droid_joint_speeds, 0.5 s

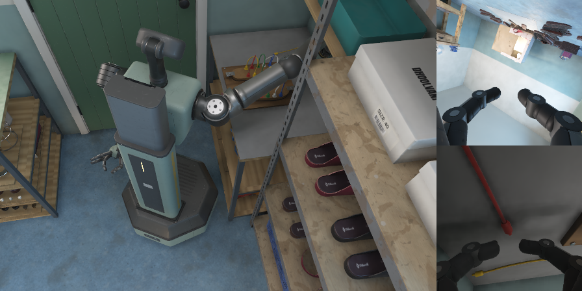R joints 113 42 -140 34 -63 58 -33, 678 -534 812, 28 32 -90, -60 80 9, 22, tips 0 -20 129, 23 102 129, 0 19 131, -23 103 129. L joints 36 28 -136 67 -69 41 -126, -82 305 407, -99 -9 -7, 11 -95 -30, 21, tips 0 20 145, 23 -101 130, 0 -19 147, -23 -102 129. Torso joints 480. Base. Camera -757 -494 2089, 52 15 -84, 34 -94 4

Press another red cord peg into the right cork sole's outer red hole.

[-0.01, 0.02, 0.05, 0.02, 0.00, -0.05, 0.02, 0.82, 0.000, 0.000, 0.000, 0.000, 0.000, 0.000, 0.000, 0.000, 0.000, 0.000, 0.000, 0.000, 0.00, 0.00, 0.00, 0.00, 0.00, 0.00, 0.00, 0.83, 0.000, 0.000, 0.000, 0.000, 0.000, 0.000, 0.000, 0.000, 0.000, 0.000, 0.000, 0.000, 0.000, 0.000, 0.000, 0.000]
